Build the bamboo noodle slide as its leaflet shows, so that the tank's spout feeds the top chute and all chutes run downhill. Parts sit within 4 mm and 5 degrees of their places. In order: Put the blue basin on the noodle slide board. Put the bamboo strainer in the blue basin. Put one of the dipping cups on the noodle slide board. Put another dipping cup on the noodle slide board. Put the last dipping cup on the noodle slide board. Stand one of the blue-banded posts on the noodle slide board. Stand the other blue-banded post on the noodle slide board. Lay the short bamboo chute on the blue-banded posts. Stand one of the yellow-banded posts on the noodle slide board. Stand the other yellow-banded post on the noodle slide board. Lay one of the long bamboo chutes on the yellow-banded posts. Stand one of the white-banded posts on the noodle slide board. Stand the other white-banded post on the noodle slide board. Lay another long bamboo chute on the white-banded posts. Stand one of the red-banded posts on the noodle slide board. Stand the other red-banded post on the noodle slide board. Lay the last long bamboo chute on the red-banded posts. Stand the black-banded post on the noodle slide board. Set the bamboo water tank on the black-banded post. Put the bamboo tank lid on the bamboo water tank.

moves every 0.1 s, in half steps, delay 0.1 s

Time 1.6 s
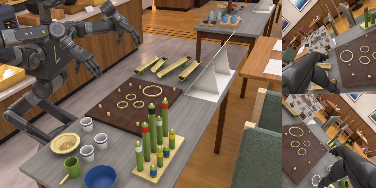C533 R431631499500600500596500472096t515488623i521606624m504606625r487607622l472604602e338579468 L474632585500600500404500527096t515512623i521394624m504394625r487393622l472396602e458627657

hold
hold
Rt500499499i500502499
Rt500492497i500509496m500505498r500502499
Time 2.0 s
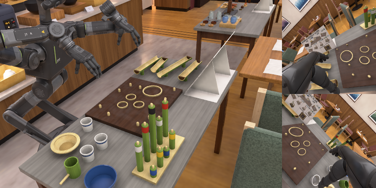C533 R431631499500600500596500472096t515488623i521606624m504606625r487607622l472604602e338579468 L474632585500600500404500527096t515512623i521394624m504394625r487393622l472396602e458627657

Rt499485492i500515491m500514492r500509495l499505497
Rt501480487i500521485m500516489r500515490l499511492
Rt501484488i500515488m500515488r500517488l498517485
Rt500490491i500510491l499513488
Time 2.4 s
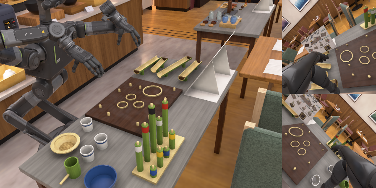C533 R431631499500600500596500473096t516469612i521625611m504623614r487621612l471615594e338579468 L474632585500600500404500527096t515512623i521394624m504394625r487393622l472396602e458627657

Rm500508494r500508494
Rt499498497r500506495l499504495
Ri500501499l499503496
R500496500r500502498
